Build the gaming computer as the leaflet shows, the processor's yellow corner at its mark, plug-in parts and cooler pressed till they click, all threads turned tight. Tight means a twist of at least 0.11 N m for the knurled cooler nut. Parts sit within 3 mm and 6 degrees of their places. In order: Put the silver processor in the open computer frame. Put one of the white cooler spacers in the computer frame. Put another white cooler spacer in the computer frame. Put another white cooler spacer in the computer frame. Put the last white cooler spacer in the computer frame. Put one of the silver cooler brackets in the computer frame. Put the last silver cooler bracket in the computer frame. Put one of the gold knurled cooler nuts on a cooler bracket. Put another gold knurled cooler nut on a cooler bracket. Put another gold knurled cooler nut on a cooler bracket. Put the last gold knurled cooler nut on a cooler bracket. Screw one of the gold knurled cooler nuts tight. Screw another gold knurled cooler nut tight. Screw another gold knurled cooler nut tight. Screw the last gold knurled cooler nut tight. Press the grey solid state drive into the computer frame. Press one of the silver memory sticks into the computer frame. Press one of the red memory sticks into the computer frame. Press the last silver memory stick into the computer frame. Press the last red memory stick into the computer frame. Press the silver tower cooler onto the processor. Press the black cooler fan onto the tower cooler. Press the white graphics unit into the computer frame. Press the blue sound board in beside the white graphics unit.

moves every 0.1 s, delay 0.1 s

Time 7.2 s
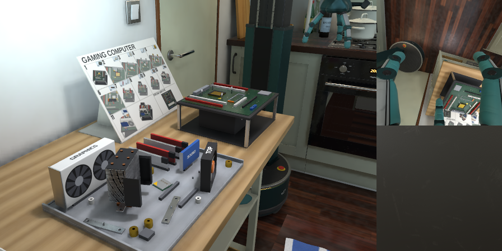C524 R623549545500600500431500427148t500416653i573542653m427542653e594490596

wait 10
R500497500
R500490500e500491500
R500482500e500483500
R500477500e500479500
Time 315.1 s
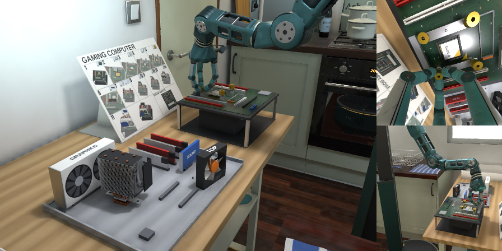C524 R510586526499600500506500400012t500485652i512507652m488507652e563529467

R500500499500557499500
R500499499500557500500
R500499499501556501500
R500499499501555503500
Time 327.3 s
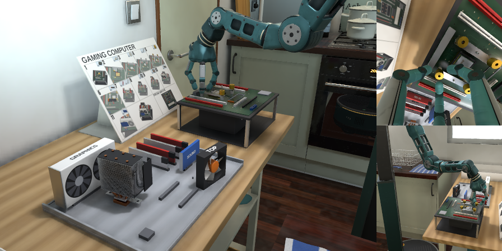C524 R510586526500600500584500446037t500473653i524514653m477513652e570532469

R500500500500495500500t500508497i489494495m510494496
R500500500500490500500t500501500i499500500m501499500
R500499500500478500500
R501499500500465500500
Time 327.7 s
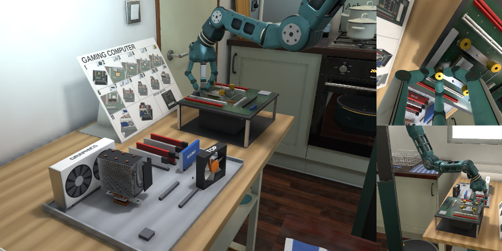C524 R510586526500600500590500456025t500478652i517510651m482510651e570531469

R501500500500454500500
R500500500499449500500
R499499501499446500500
R499499501500446500500
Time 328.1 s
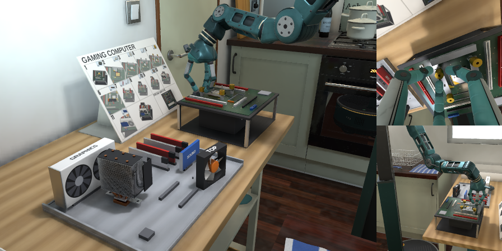C524 R510586526500600500598500521030t500477652i520512653m480512652e569528476

R500500501500446500500
R500500500500446500500
R500499499502446502500
R500499499505446503500
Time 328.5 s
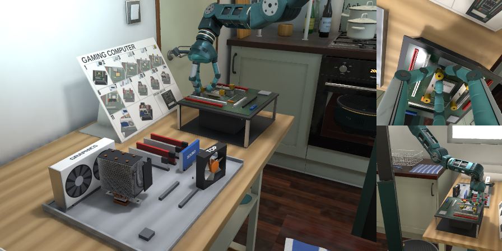C524 R510586526500600501555499584030t500477652i520512653m480512652e561516488

R501499499507446503500
R501498499508447502500
R500499498508447501500
R500499499507447498500
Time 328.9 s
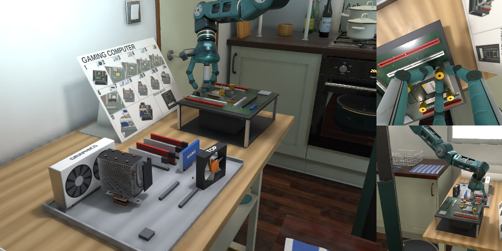C524 R510585526492599508481490598030t500477652i520512653m480512652e554508491

R499499499506447496500
R499499500506446495500
R501500502506447494500
R504500506505447493500
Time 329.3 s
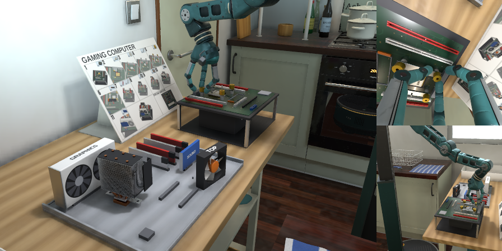C524 R508585524489599508418486555032t500475653i520512653m479512653e548506487

R506500511503447492500
R506500516502447492500
R501502506498446492500
R497502499497445493500
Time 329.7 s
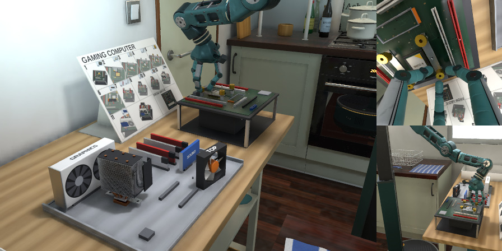C524 R511585527495600503402496483031t500476652i520512653m479512652e545508482

R496501496499446495500
R498500496500446498500
R501500498500445500500
R502500501500446501500
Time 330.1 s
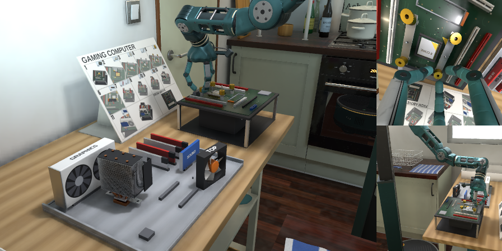C524 R509586525500600499443500418031t500476652i520512653m479512652e551518474

R502501502500446501500
R500500501501450501500
R500500500501468500500
R500500499501487500500
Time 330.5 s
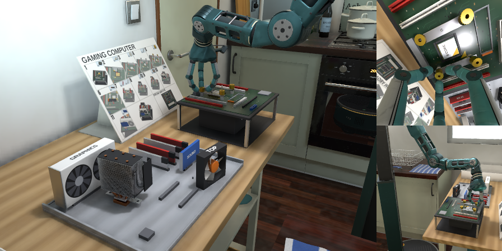C524 R510585526500600500512500401031t500476652i520512653m479512652e562529468

hold
hold
Rt500503500i497498500m502499500
Rt500505500i495497500m504498500
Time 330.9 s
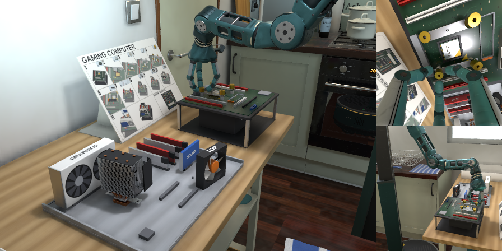C524 R510586526500600500517500401031t500477652i520512653m479512652e564530467

Rt500505500m504498500
R500500499500501500500t500505500i495497500m504498500
Rt500505500i495497500m504498500
R500500500500501500500t500505500i495497500m504498500
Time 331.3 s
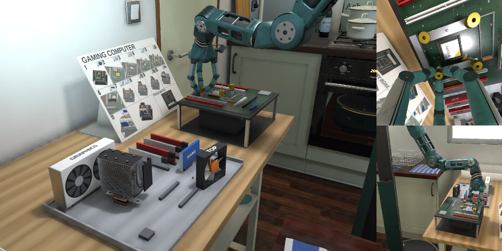C524 R510586526500600500516500401019t500483653i515509653m484509652e564530467

R500500500500502500500t500500499i495497500m504498500
R500500500500507500500t500499499i499500499m504497500
R500501499499523500500t500503499i497498498m501499499
R499501499499540500500t500517493i482490489m516491490
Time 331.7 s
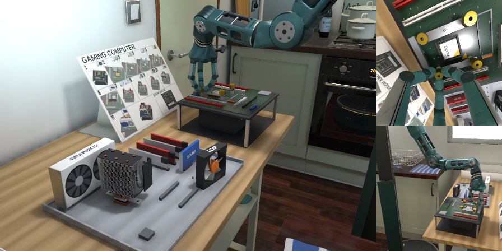C524 R510586526500600500508500400015t500482652i513507653m487508653e564530467

R499500500500551500500t500527485i470483477m528484478
R499500500500555500500t500535476i461478463m537478465
R499499500500557500500i462478464
R498499500500557500500t500532478
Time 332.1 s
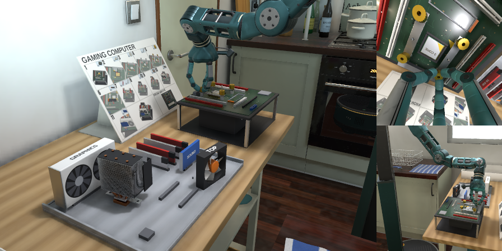C524 R510586526499600500439499421010t500486652i510506652m488507652e554522472

R499498500502556503500i463479465
R500498500503556506500m537478465
R500498500503556508500
R501497500501556509500
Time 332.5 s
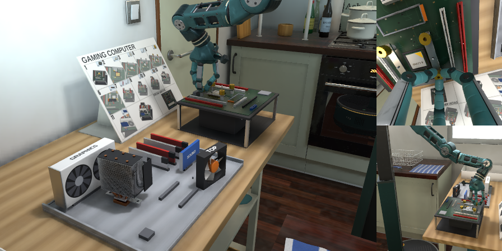C524 R510586526495600505401495489010t500487652i510506652m487507652e545509480

R501497500499556509500
R500497501496556507500m538477464
R500497501495557507500
R501497501494557506500
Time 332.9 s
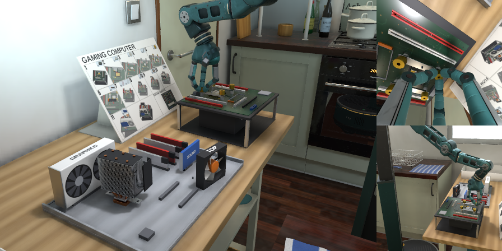C524 R510586526491599510424487563010t500487651i510506652m487507652e547505487

R501497501493556505500
R501498501492556502500
R501498501492556500500
R501498501491556498500
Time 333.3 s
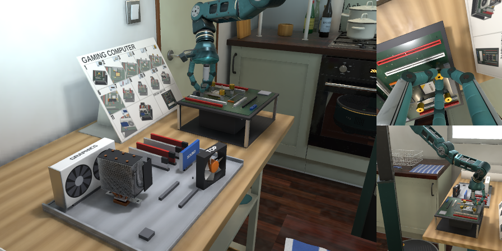C524 R510586526495600507494492600010t500487651i510506652m487507652e552507491

R501499500493557498500
R501499500495557499500
R502498499498557501500
R502498498500556501500
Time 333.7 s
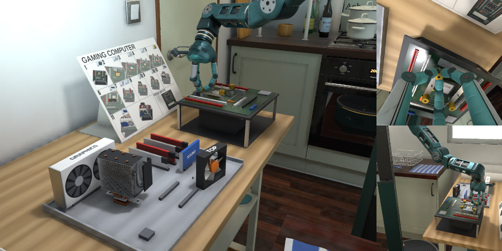C524 R510586527501600500568499574010t500487651i510506652m487507652e560514489

R501498498500549501500
R501498497500540501500
R501498497500536501500t500531479i463480465m538477463
R501498497501535501500
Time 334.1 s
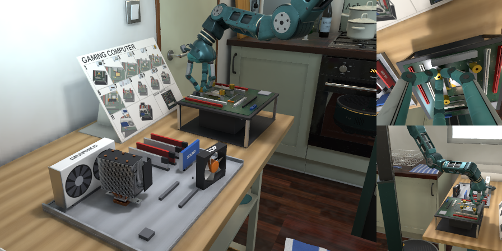C524 R510586527501600499599499517010t500487651i510506652m487507652e567526479

R500498497501535501500
R500498497501535501500
R499498498501534501500
R498499499501532501500i463480466m535479466
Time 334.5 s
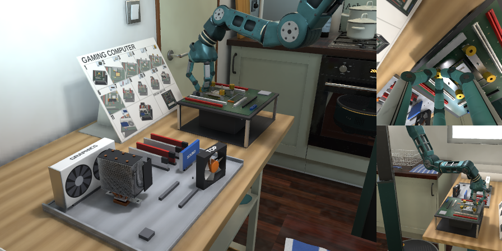C524 R511586526500600499595499468009t500484653i510506652m490506651e570530472

R498499500501521501500
Rt500534477m534479467
hold
R498498500500501500500m534479467
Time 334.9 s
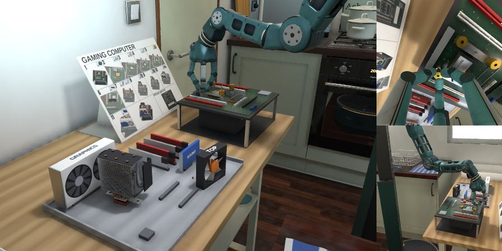C524 R510586526500600500585500447009t500484653i510506652m490506651e571532469

Rm534479467
Rm534479467
Rt500527484i471483477m527483477
Rt500510496i489494494m510493494
Rt500499500i500500501m499500500
Rt500499500i501500500
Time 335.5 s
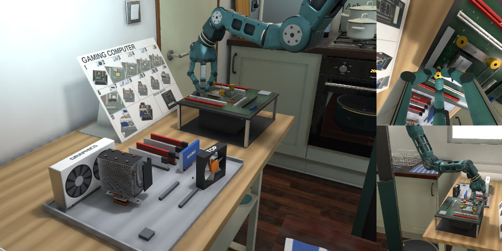C524 R510586526500600500585500447011t500483653i511506652m489506651e571532469

R498497501500500500500t500499499i501500499m499501499
R498487501t500498499i501500498m499501499
R499477501t500495500i505503499m495503500
R500481500t500494500i508504500m493504501
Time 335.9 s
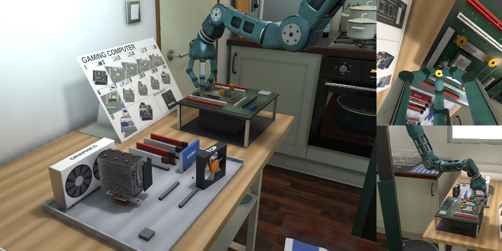C524 R510582526500600500585500447016t500481652i513508652m487507651e570532469

Rt500496500m493504501
Ri504502500
R500500500
hold
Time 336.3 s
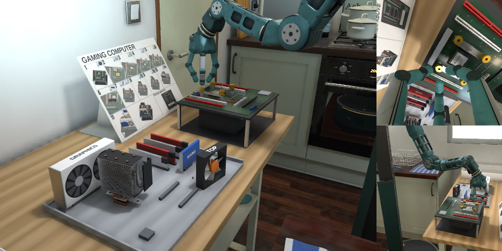C524 R510579526500600500585500447030t500476653i520512652m480511652e570531469

hold
hold
R500499500
hold
hold
